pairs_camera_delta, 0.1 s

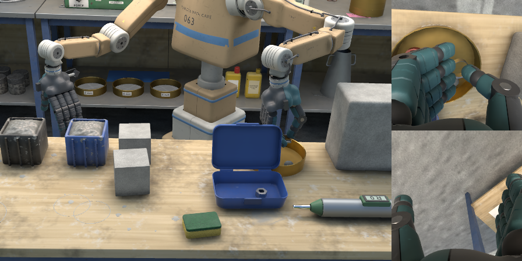R -555 -68 2044, -5 87 49, 73 36 -57, 156, tips 0 -96 181, 43 93 184, 14 93 184, -14 93 184, -43 93 184. L 290 8 1676, 16 85 50, 98 -19 0, 10, tips 0 22 180, 43 -13 183, 14 -13 183, -14 -13 183, -43 -13 183. Camera 1699, 5 -87 -49

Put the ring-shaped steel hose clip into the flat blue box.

R: position x=+0 y=+0 z=+0 rotation rx=-0.1 ry=+0.0 rz=+0.0 | L: position x=-9 y=-29 z=-16 rotation rx=-0.8 ry=-3.0 rz=-0.9 grip=-10 thumb thumb_x=+0 thumb_y=-26 thumb_z=-12 index index_x=+0 index_y=+11 index_z=-4 middle middle_x=+0 middle_y=+11 middle_z=-4 ring ring_x=+0 ring_y=+11 ring_z=-4 little little_x=+0 little_y=+11 little_z=-4
